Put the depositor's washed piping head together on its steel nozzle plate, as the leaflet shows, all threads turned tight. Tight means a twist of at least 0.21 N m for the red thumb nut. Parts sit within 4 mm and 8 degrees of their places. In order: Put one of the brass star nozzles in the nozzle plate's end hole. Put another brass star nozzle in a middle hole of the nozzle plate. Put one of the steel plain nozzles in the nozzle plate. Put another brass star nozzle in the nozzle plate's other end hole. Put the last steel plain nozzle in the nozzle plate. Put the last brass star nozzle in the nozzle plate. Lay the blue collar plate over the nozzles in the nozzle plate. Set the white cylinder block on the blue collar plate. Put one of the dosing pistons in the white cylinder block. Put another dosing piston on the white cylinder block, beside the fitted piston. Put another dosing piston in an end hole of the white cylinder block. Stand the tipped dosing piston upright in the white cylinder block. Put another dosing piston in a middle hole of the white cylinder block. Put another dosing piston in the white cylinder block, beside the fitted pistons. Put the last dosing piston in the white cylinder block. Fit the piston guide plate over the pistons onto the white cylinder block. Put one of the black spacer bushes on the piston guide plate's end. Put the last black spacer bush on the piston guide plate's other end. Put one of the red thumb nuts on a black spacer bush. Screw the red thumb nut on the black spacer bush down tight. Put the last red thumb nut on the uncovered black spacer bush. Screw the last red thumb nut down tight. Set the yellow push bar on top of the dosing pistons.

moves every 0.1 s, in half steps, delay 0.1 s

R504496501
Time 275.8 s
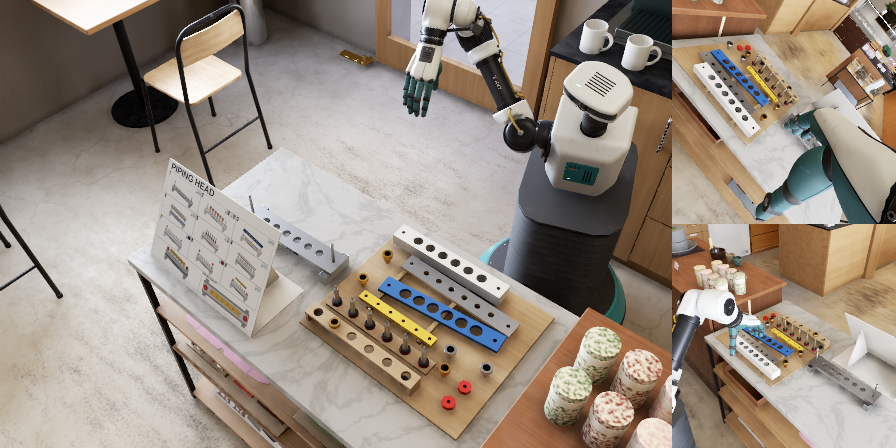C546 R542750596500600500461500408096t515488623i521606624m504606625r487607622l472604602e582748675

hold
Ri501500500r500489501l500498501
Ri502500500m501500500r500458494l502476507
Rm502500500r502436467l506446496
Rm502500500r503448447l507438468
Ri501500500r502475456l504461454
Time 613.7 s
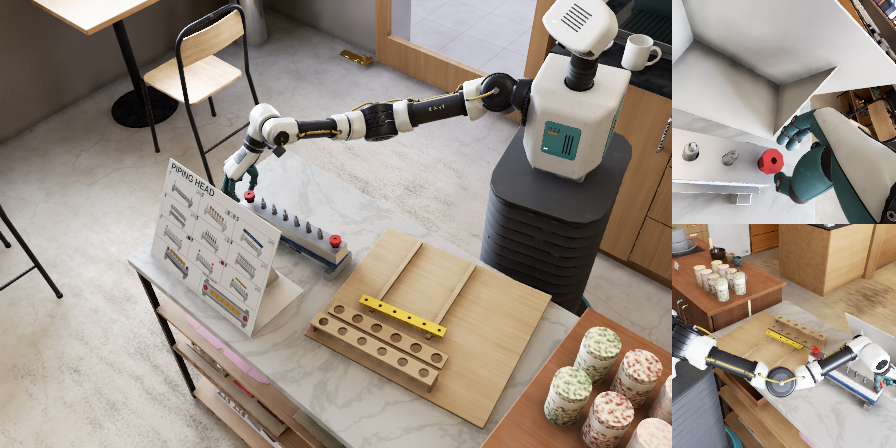C546 R416808576500600500417500444037t508523623i524575625m506575625r490540566l479540559e512776610

R508496502498492499500t505499501
Rt505503500
hold
hold
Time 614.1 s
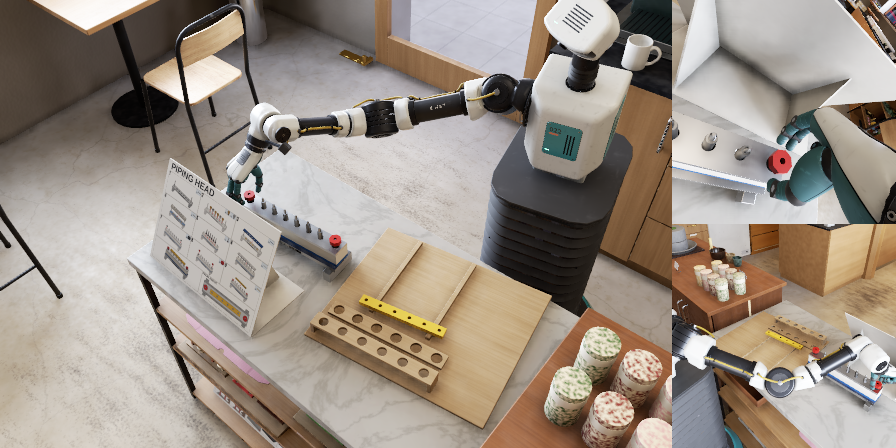C546 R418808575500600500423500436043t513517624i524575625m506575625r490540566l479540559e512776612

hold
R507496504
hold
hold
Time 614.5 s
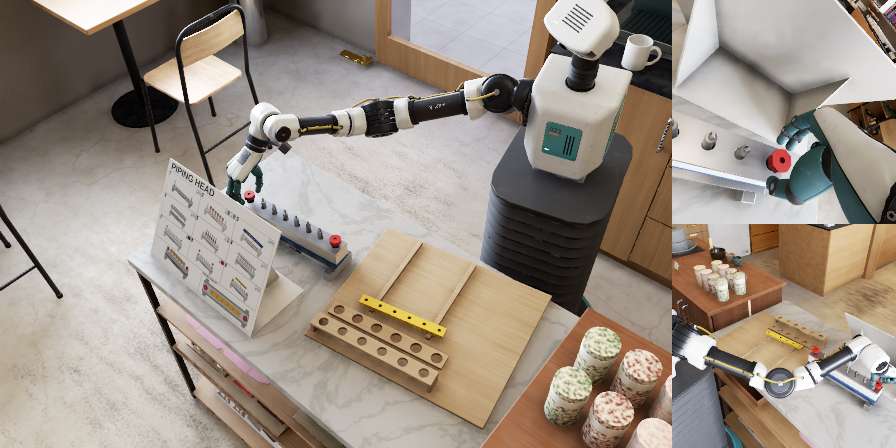C546 R418808575500600500423500436042t514518624i524575625m506575625r490540566l479540559e512776612

hold
R504494502500480500500
R504494502500462500500
R505496498500458500500i500499500m500499500
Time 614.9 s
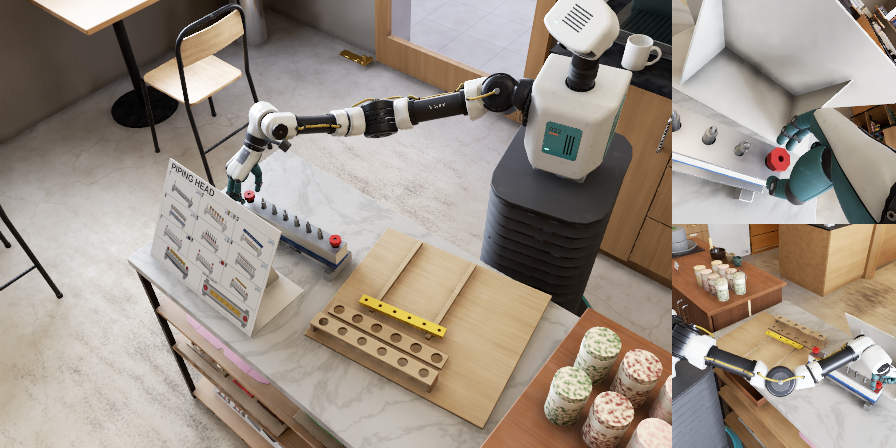C546 R418807576500600500429500429042t514518624i524575625m506575625r490540566l479540559e512775611

R508498497500474500500t501510498i500495499m500496499r500500499l500500499
R508496497t501504500i500496500m500496500r500500501l500499500
Rt501513498i499494499m500494499r500500499l500500499
Rt502523494i499489498m500489497r500500497l500500498
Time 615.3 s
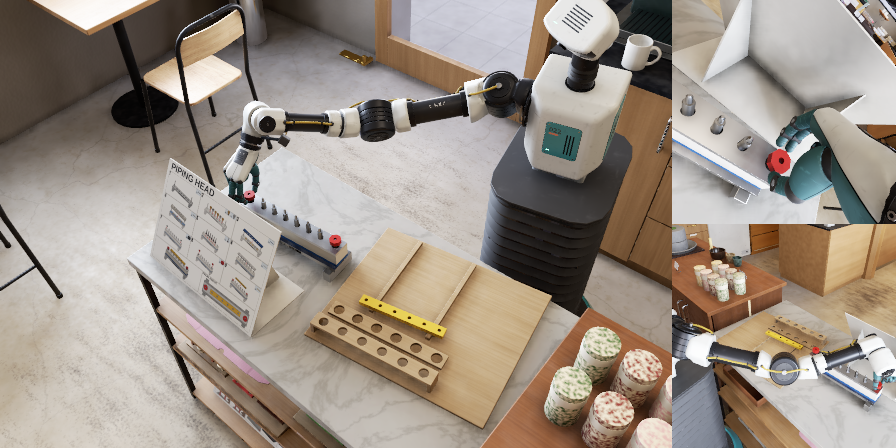C546 R418808575500600500441500419033t515523624i524571625m506572625r490540566l479539559e509769602

Rt503528491i499487497m500488496r500500497l501500497
Rt502522493i499492498m500493497r500500497l501501497
Rt503528489i498488497m500492497r500500497
R505494498499512502500i498488496l500500498
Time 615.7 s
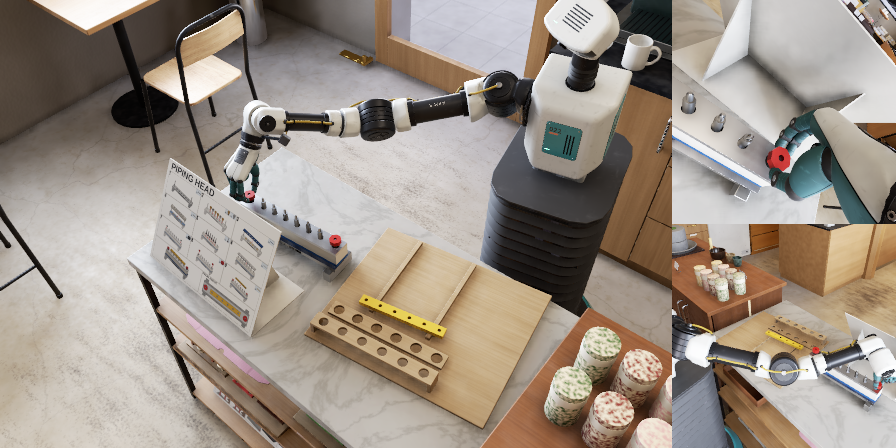C546 R418808576501600500441500419022t516529623i523567624m506566623r490540562l479540556e509769602

R505494498499528502500t503532487i498483495m500487496r500500497l500500498
R505494498499540502500l500500498
R504494497500546500500t505532487m499486495r500501497l500501498
R503494499500554500500t508533486l500501498
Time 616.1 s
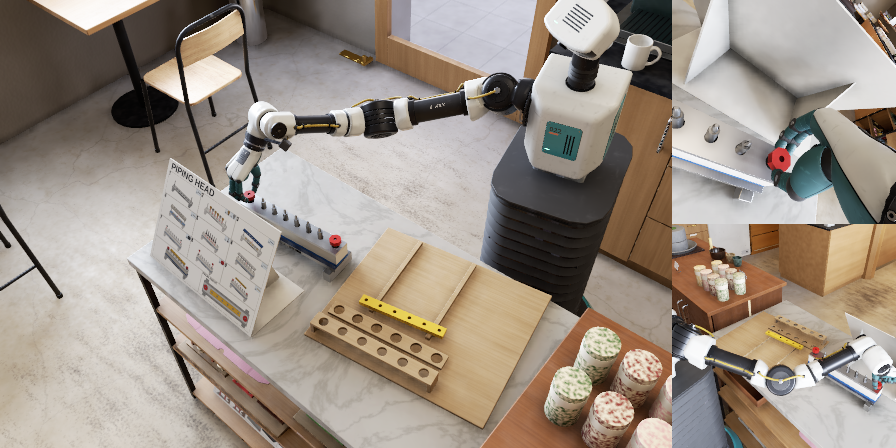C546 R418808576500600500426500433021t511529623i523565624m507566624r490540559l479540553e511774610

R503494499499566502500t510533486
R502496501499578502500t511533486r500501499l500501498
R502496501499586502500
R502494501500592500500t513533486r499501499
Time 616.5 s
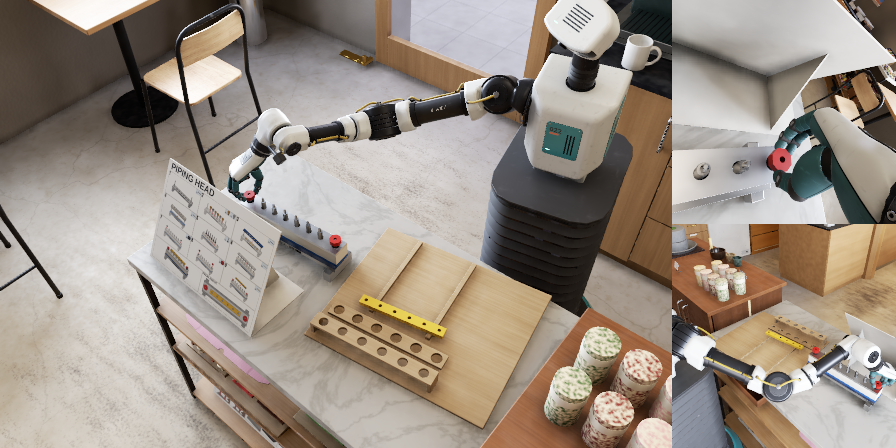C546 R418808575500600500403500474021t509529623i523564624m506565624r490541557l478541551e514779614

R502494501502594501500
R503494504502592501500t516534486i498487496r499501499
R503494504502590501500
R505494504502578501500t520534486m499485494r500502499
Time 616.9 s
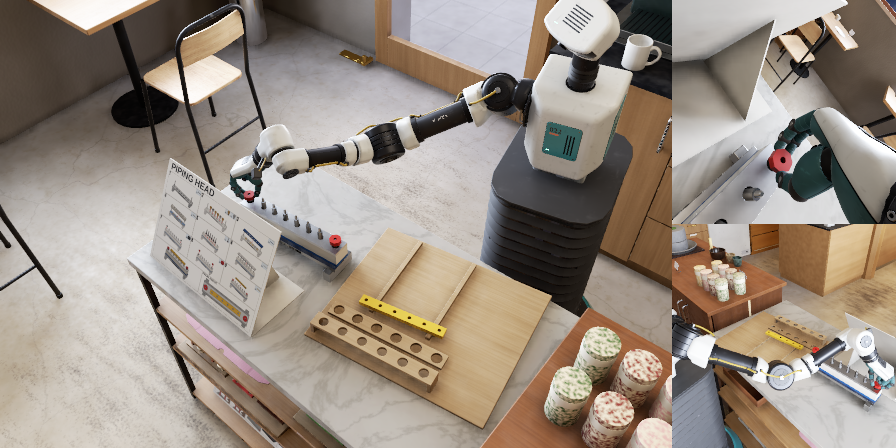C546 R418808575500600499407501537020t506529623i524563624m506566624r490542556l478542551e514784596

R505494503502548501500
Rt524534485m499484493
hold
Rt525535484i496488495
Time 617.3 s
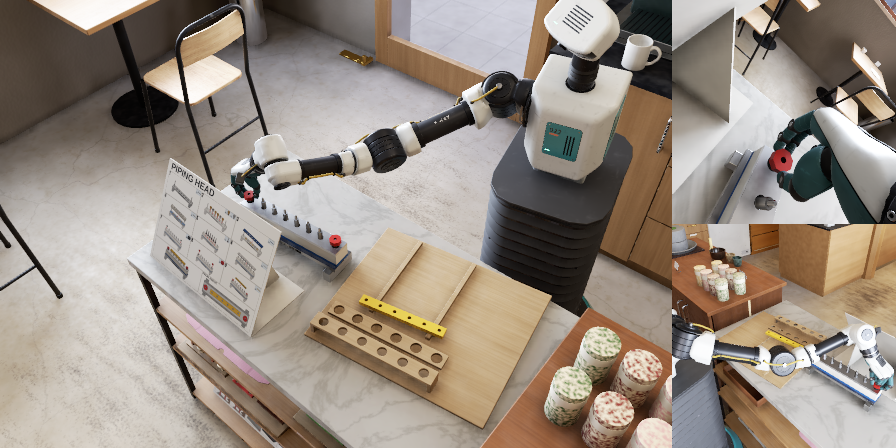C546 R418808575500600499420500560020t505529623i525562624m507567624r490543556l478542550e514779583

Rt515524493i498492498m499488496
Rt500506498i499498499m499497499
Rt491498499i501501500m500501500
R507494508500504500500t491497499i500504500m500503500
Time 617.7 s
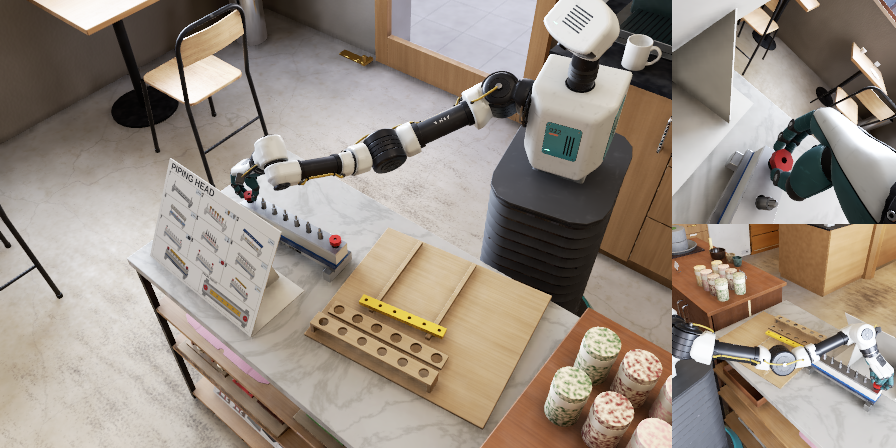C546 R418808575500600500420500560022t512528623i524563624m507568625r490543556l478542550e514779582

Rt494492499i500507500m500506500r500499501l500500501
Rt501489500i500512500m500510500r500498504l500499503
R504496500t507491501i499512500m500505500r500499503l501497504
Rt508497502i499506501m500501501r500498506l500499504
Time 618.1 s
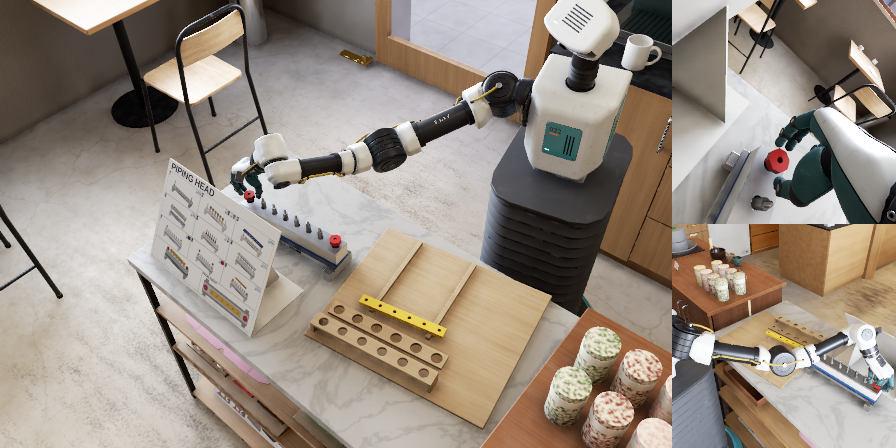C546 R418807576500600500421500562040t507519623i525573624m507576625r490542558l478541552e514779583

Ri499500501r500499504l500499502
Rt503502501r500500504l500500502
Rr500500502
R505494503r500500502l501500502
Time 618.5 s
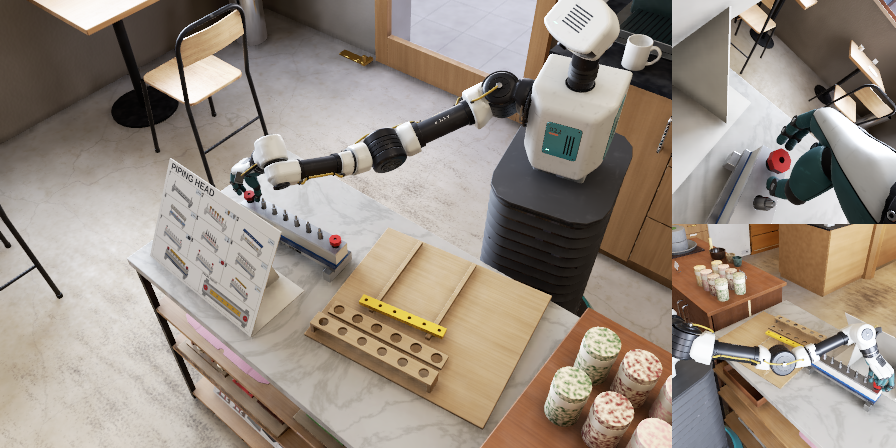C546 R418807575500600500421500562042t514518625i524575625m507575626r490541563l478539556e514779582

R505490503r500500502
R506480501r500500502l500500502
R512466495500496500500t501501500i500499500m500499500l500500502
R527450482500488500500r500499501
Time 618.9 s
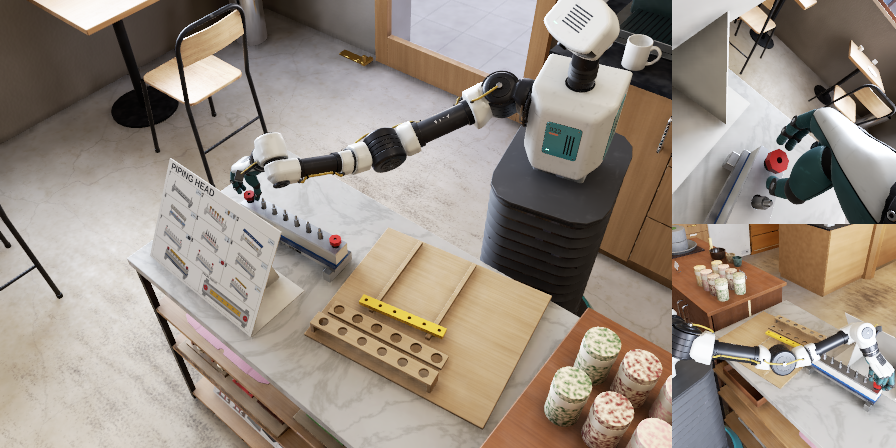C546 R418805575500600500421500562042t514518625i524575625m507575626r490541565l478539558e514778582

R546448465500480500500
R564462447500470500500l501500501
R578480436500464500500
R585490430500460500500
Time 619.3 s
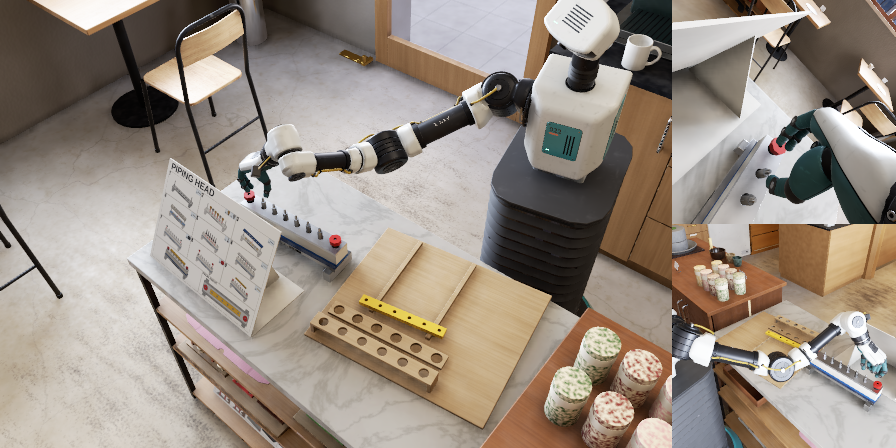C546 R428797567499600500412500547040t515519625i524574625m507574626r490540566l479539559e515783586

R586492428501460498500
R584494428499460497500
R582494429499460497500
R583494429499460497500
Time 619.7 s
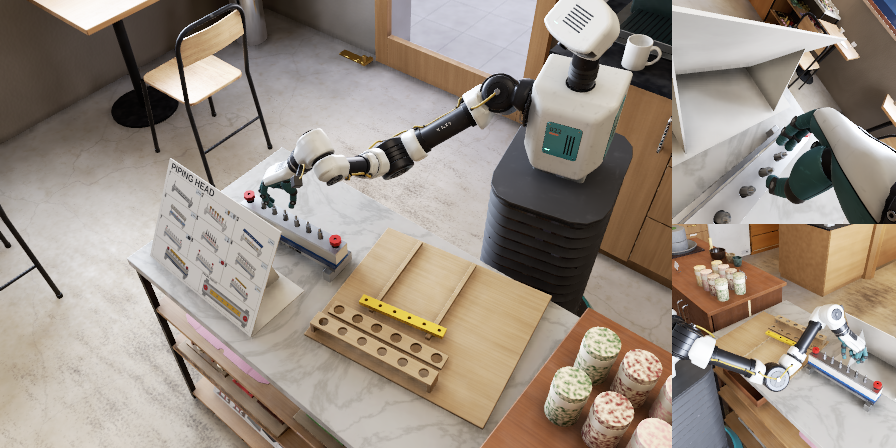C546 R445796552499600500402499521040t515519625i524574625m507574626r490540566l479539560e519793590

R584494428498460499500
R584498428498460499500
R582502427500460500500
R582510429501460498500
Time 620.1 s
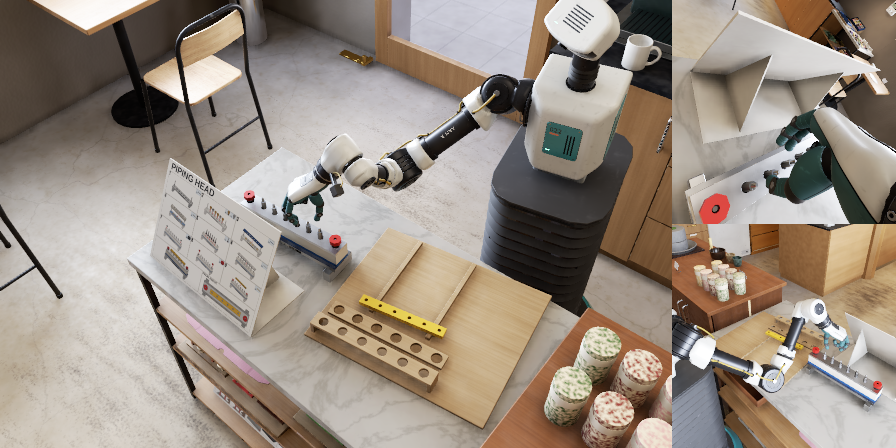C546 R462796537499600500400499492040t515519625i524574625m507574626r490540566l479539560e525800586

R582516429501460498500
R583522429500460500500
R583528429498460499500
R582532429498460499500
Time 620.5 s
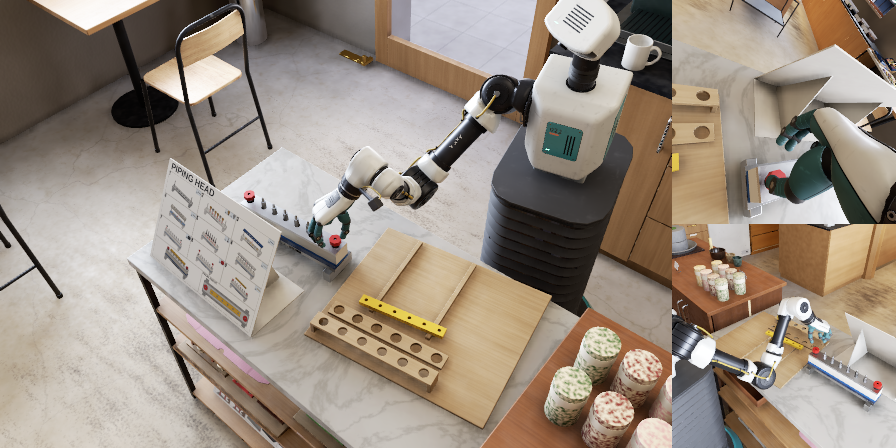C546 R479800522499600500407499464040t515519625i524574625m507574626r490540566l479539560e534808576

R581534430500460500500
R583536429500460500500
R583536429500460500500
R581536430500462500500
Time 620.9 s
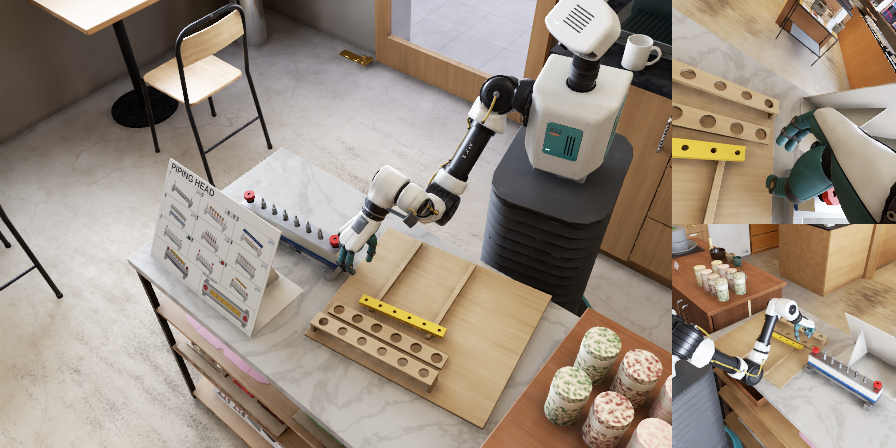C546 R496808507499600500421499439040t515519625i524574625m507574626r490540566l479539560e549815566

R581540430501462498500
R581540430500462500500
R575540437498464499500
R557538452498472499500
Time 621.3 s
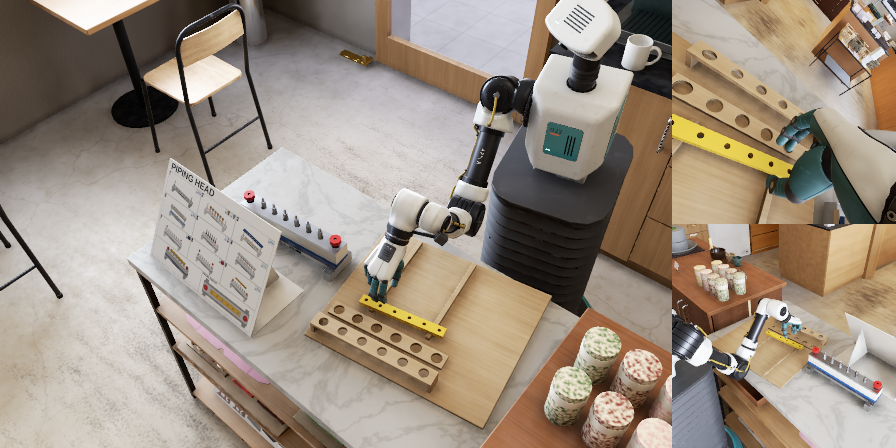C546 R512817492499600500441500420040t515519625i524574625m507574626r490540566l479539560e566818557

R539536470500482500500
R520520487500492500500
hold
hold
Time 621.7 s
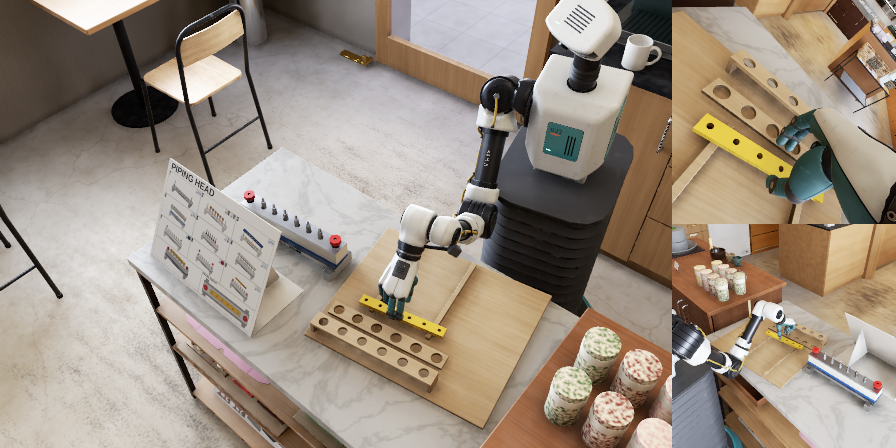C546 R519823487500600500450500413040t515519625i524574625m507574626r490540566l479539560e574820555

hold
hold
R501498498
R498498499
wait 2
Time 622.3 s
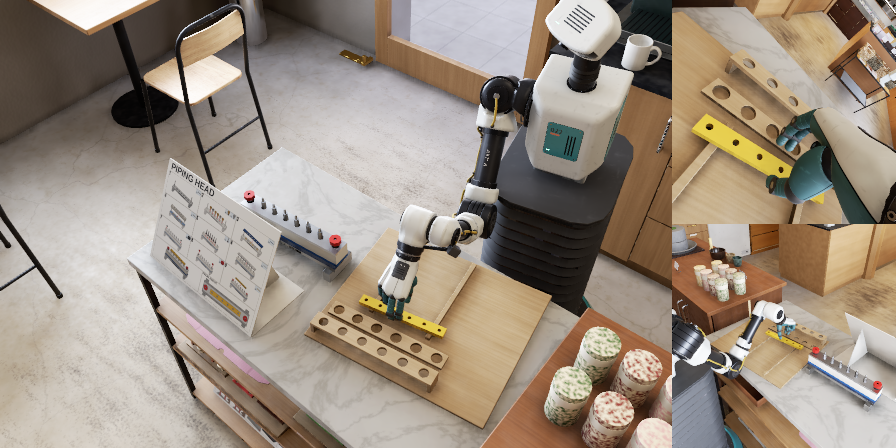C546 R518824486500600500450500413040t515519625i524574625m507574626r490540566l479539560e573819555

hold
R503514499
R503530499
R504532500500498500500
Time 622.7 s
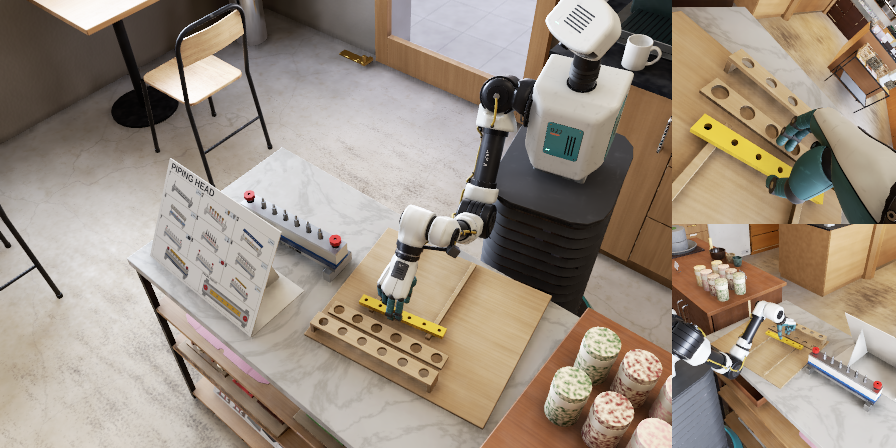C546 R518825486500600500450500413040t515519625i524574625m507574626r490540566l479539560e573820556

R504520500t500506500i500495500m500494500
R502512501
R502506501i500495500m500494500
Rt500505500i500495500m500494500
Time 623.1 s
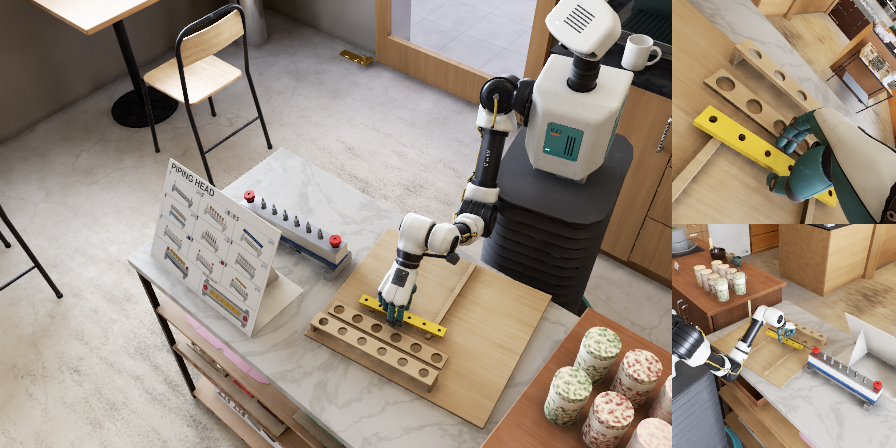C546 R518830486500600500451500413032t515523625i524571625m507570626r490540566l479539560e575821558

Rt500505500i500495500m500494500
Rt500505500i500495500m500494500
Rt500501499i500495500m500499499
Rt500504499i500498500m500497499
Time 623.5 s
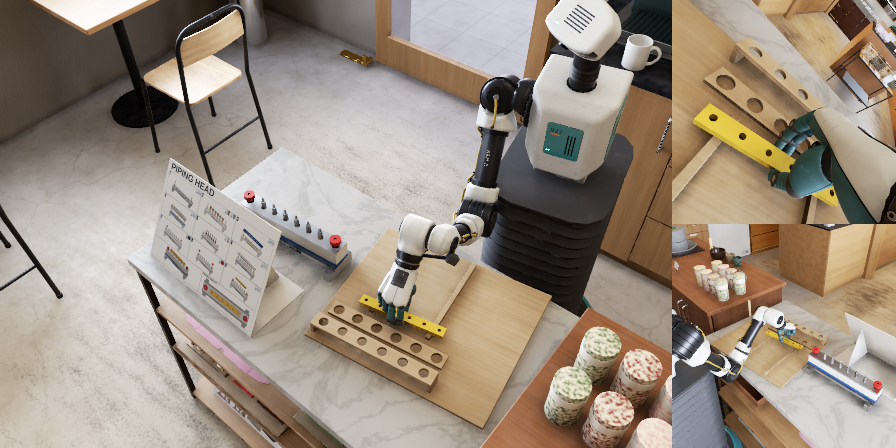C546 R518831486500600500451500413023t515527625i524565626m507565626r490540566l479539560e575822559

Rt500510498i499497499m499495498r500500498l500500499
Rt501516496i499495498m499493497r500500497l500500497
Rt501517495i499494498m499492497
R502488501i499493498m500491497r500500497l501500497
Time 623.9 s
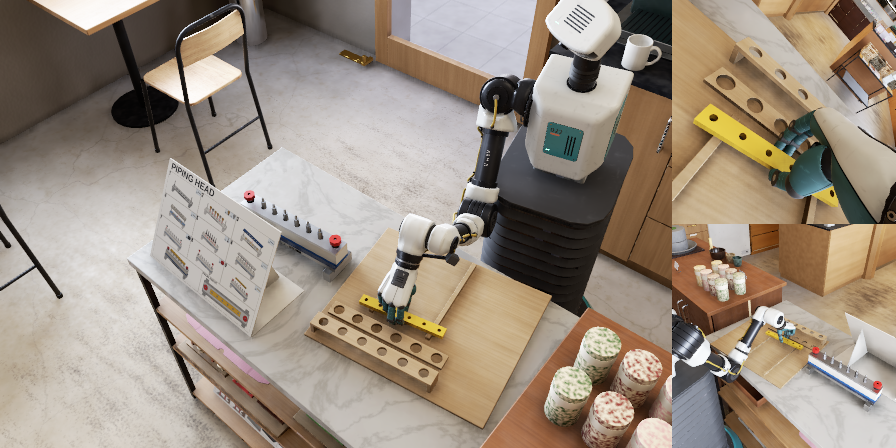C546 R518831486500600500451500413021t515528625i523564625m506564626r490540564l479539558e575822559

R502480501r500500497l501501498
R502468501l501501498
R504462502r500500497l500500498
R504452500
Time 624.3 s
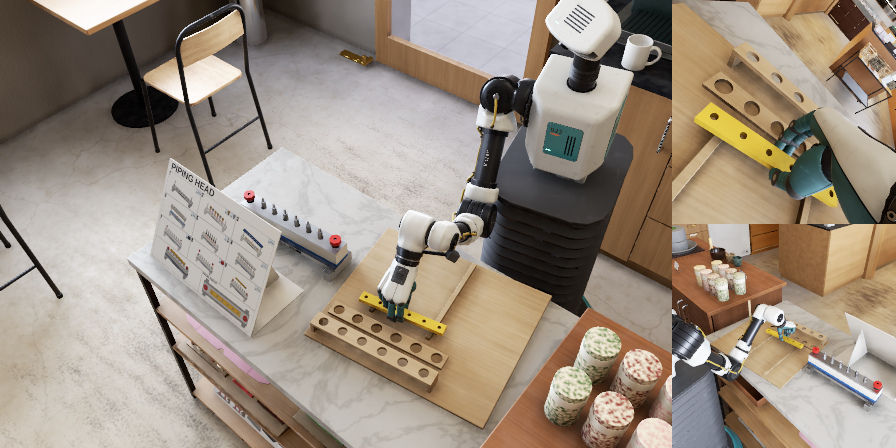C546 R518827486500600500451500413021t515528624i523564625m507564626r490540561l479540555e574821557

R503450499r500501497l500500498
R502466501
R502486501
Rr500501498l500501498
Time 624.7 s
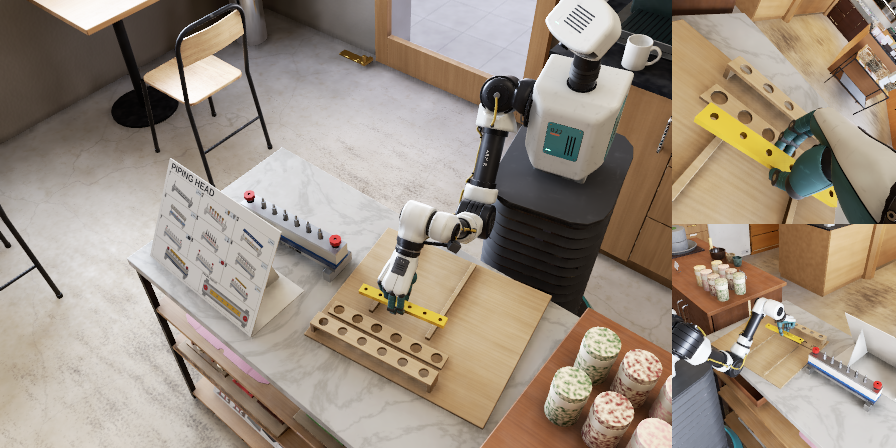C546 R518820486500600500451500413021t515528624i523564625m507564626r490541558l479540553e572818554

hold
R498494504
R480484517r499501499l500501499
R457474534
R433466550
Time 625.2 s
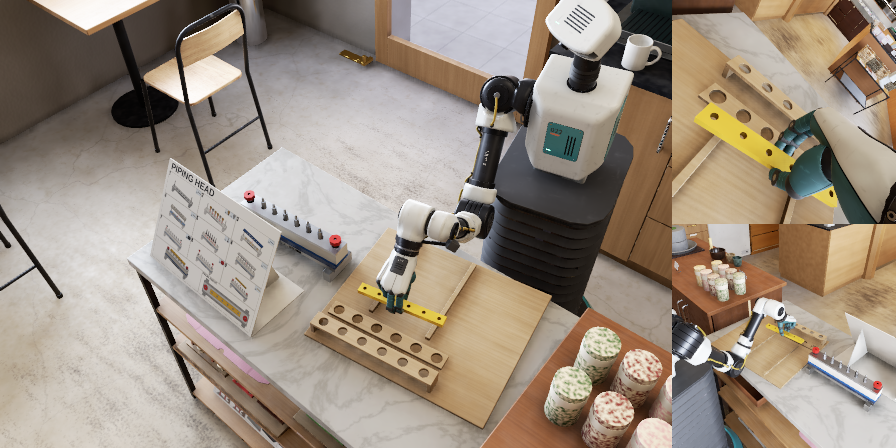C546 R517819487500600500451500413021t515528624i523564625m507564626r490542556l478541551e570818555

R420460559499502502500
R417458562
R417460560
R417460562
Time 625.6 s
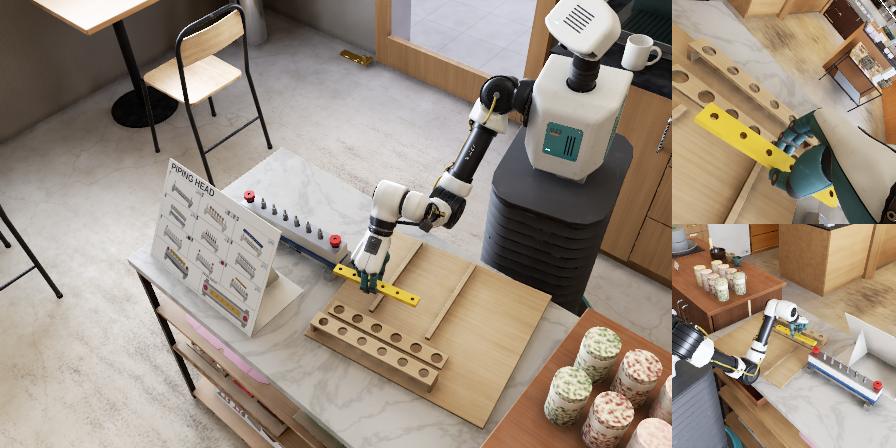C546 R500812499499600500450499413021t515528624i523564625m507564626r490542556l478542551e550816566

R416462563
R416462563
R417464562499502502500
R417466562
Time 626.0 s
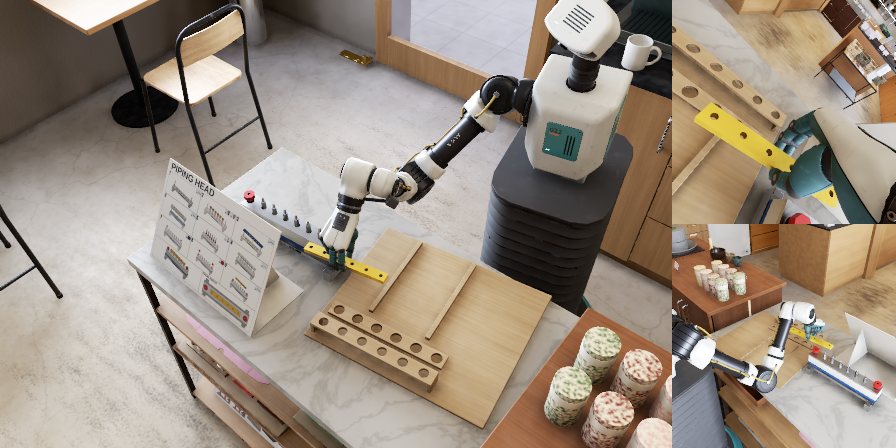C546 R482805512499600500450500413021t515528624i523564625m507564626r490542556l478542551e530806583

R417466562
R417466562
R419468561
R432476553
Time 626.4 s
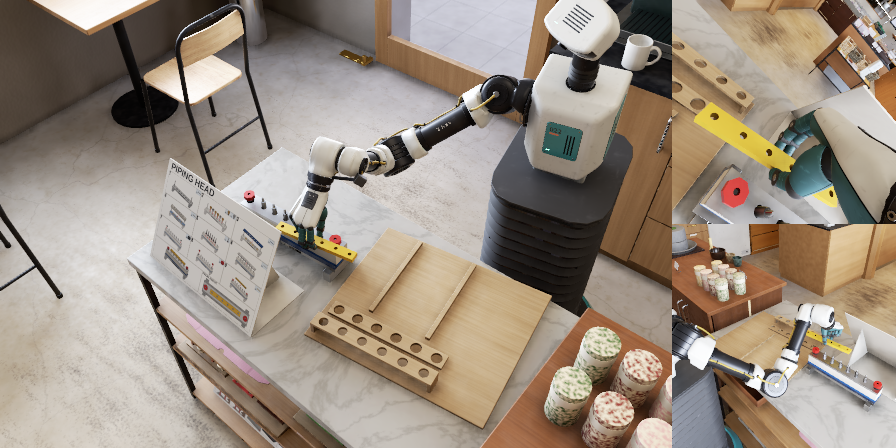C546 R464799525499600500450499414021t515528624i523564625m507564626r490542556l478542551e519794597

R447480541
R473486523
hold
hold
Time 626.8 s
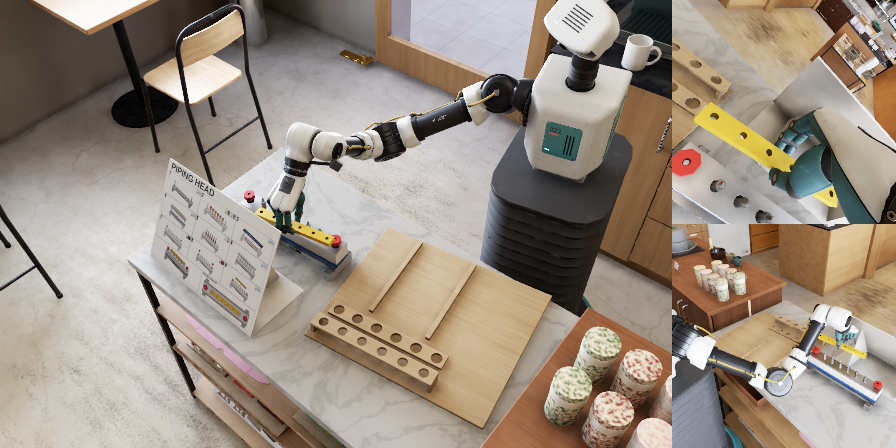C546 R452795533499600500449499414021t515528624i523564625m507564626r490542556l478542551e515787601

hold
B500500499
B500500489
B500501473
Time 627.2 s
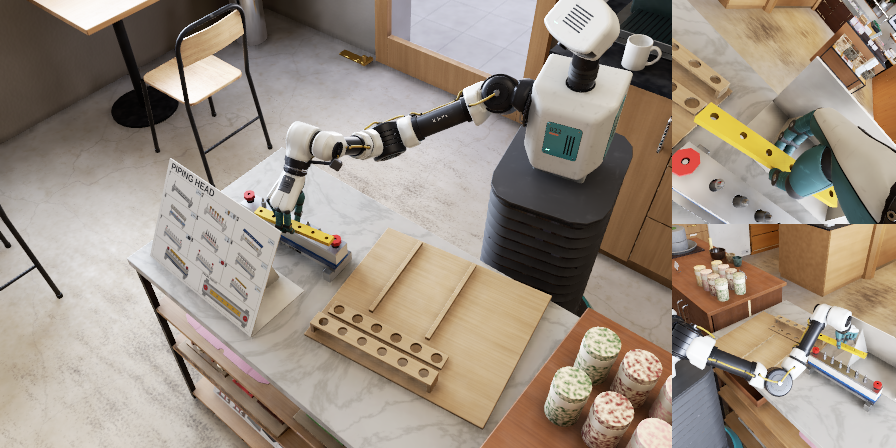C546 R452795533498600500449499414021t515528624i523564625m507564626r490542556l478542551e515787601

B499501463
B499501465
B500501479
hold
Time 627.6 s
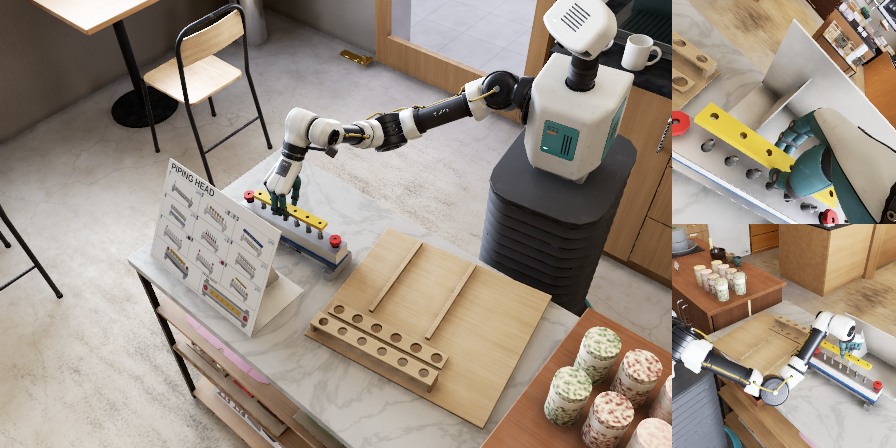C546 R449795550498600500442499419021t515528624i523564625m507564626r490542556l478542551e518787612

R502498494
hold
hold
hold
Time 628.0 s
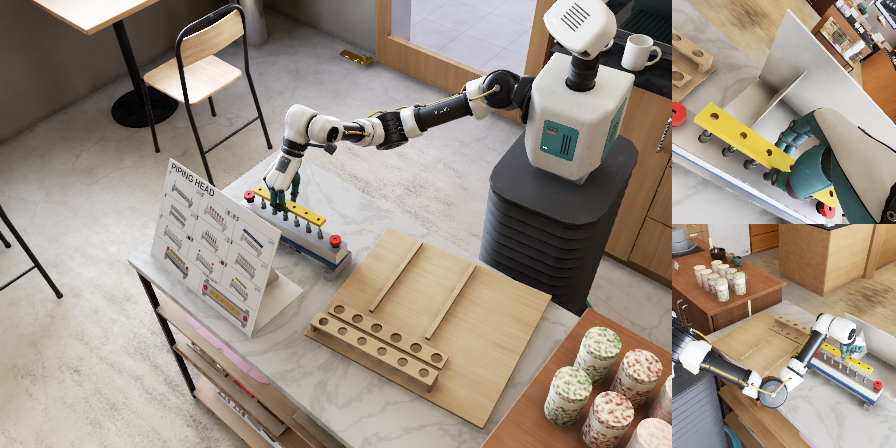C546 R448795552499600500441499419021t515528624i523564625m507564626r490542556l478542551e518787613

R505512504
R504526506499500502500
R502528505
R501518503
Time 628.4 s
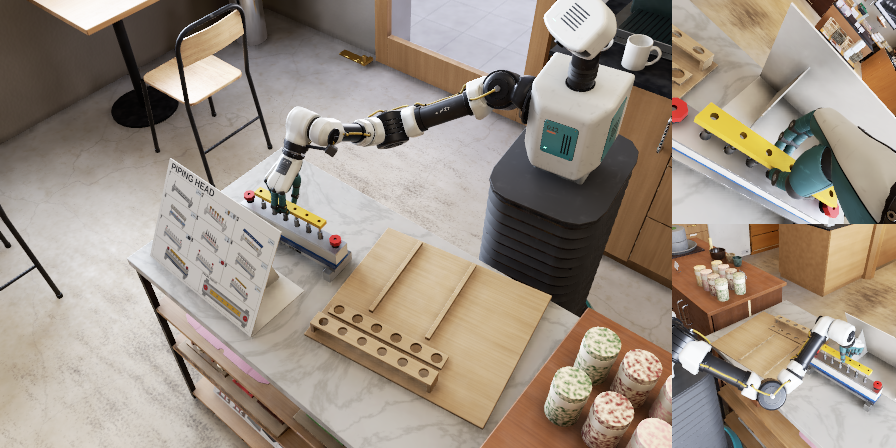C546 R448799553498600500441499419021t515528624i523564625m507564626r490542556l478542551e519788615

R503514499
R504512499
hold
hold
